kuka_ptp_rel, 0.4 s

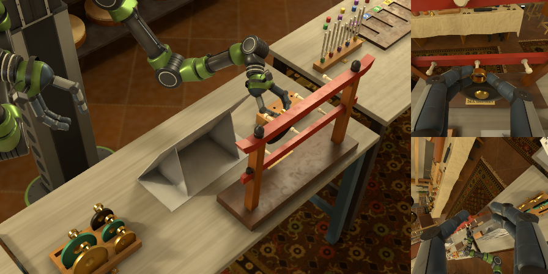R joints 24 79 92 65 -96 159, 670 -318 710, 58 34 -74, -45 -63 -64, 40, tips 0 -28 145, 12 28 147, -12 29 146. L joints 32 26 100 60 -95 51, 697 401 269, 87 3 -50, -5 -99 -14, 22, tips 0 19 145, 12 -19 146, -12 -20 146. Torso joints 514. Base. Camera 1518 -728 1587, -50 48 -72, 69 73 1

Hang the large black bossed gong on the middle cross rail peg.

R: PTP_REL {A1 0.02, A2 0.01, A3 0.07, A4 0.03, A5 -0.02, A6 0.05}
R: GRIP(39.8)
L: PTP_REL {A1 -0.64, A2 0.51, A3 -5.13, A4 -0.80, A5 2.85, A6 -3.48}
L: GRIP(6.8)
